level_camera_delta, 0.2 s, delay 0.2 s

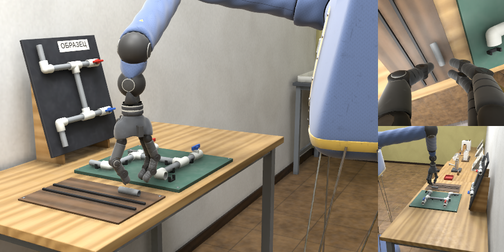R -159 452 1393, 0 100 0, 84 0 54, 34, tips 0 -28 177, 15 28 178, -15 28 178. Base. Camera 514, 0 22 98, 100 1 0

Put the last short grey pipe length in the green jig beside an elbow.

R502500496500498500493t500502500i500497501m500497501 B500500500
